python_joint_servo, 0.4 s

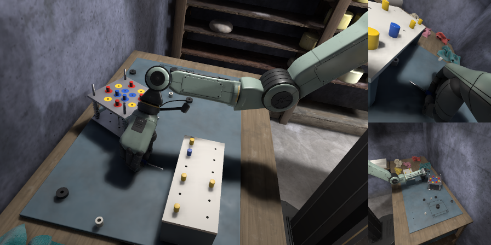R joints -7 35 59 35 -82 -71, 688 199 891, 0 0 -100, 22 97 0, 1, tips 22 40 129, 24 68 131, 8 53 89, -13 48 79. Torso joints 732. Base. Camera 547 664 1493, 5 -75 -66, -98 -17 12
arm.servo_j([-0.124, 0.603, 1.037, 0.611, -1.423, -1.244])
arm.gripper.move(0.001)
arm.move_thumb(0.022, 0.040, 0.129)
arm.move_index(0.024, 0.068, 0.131)
arm.move_middle(0.008, 0.053, 0.089)
arm.move_ring(-0.013, 0.048, 0.079)
torso.move(0.732)
base.move(0.000, 0.000, 0.000)

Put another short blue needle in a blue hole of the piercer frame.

arm.servo_j([-0.124, 0.602, 1.078, 0.608, -1.455, -1.222])
arm.gripper.move(0.000)
arm.move_thumb(0.022, 0.044, 0.127)
arm.move_index(0.025, 0.065, 0.129)
arm.move_middle(0.008, 0.053, 0.082)
arm.move_ring(-0.013, 0.048, 0.073)
